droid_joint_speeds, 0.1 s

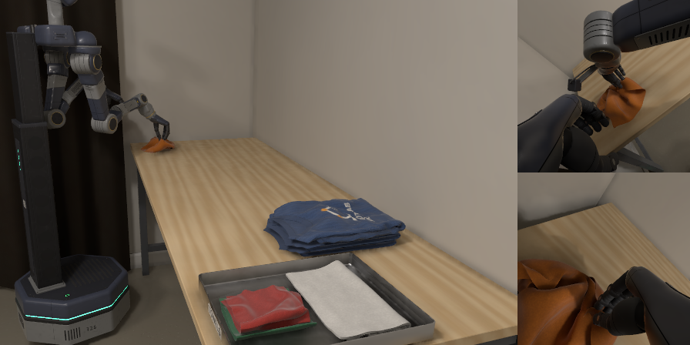R joints -42 27 7 72 -30 -71 46, 529 39 67, 2 0 -100, 99 -15 2, 0, tips 14 37 126, 21 53 126, 3 51 127, -13 47 122, -28 49 109. L joints 54 -17 -40 140 15 -94 -35, 335 168 193, 7 -3 -100, -92 38 -7, 40, tips 15 -19 124, 21 -75 126, 4 -74 125, -13 -75 121, -27 -76 110. Torso joints 681. Base. Camera -544 -2214 577, 59 76 -27, 80 -60 2

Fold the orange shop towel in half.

[0.05, -0.18, -0.01, 0.48, 0.03, -0.19, -0.27, 1.00, 0.000, 0.000, 0.000, 0.000, 0.000, 0.000, 0.000, 0.000, 0.000, 0.000, 0.000, 0.000, 0.000, 0.000, 0.000, 0.00, 0.00, 0.00, 0.00, 0.00, 0.00, 0.00, 0.58, 0.000, 0.000, 0.000, 0.000, 0.000, 0.000, 0.000, 0.000, 0.000, 0.000, 0.000, 0.000, 0.000, 0.000, 0.000, 0.000, 0.000, 0.000, 0.00]
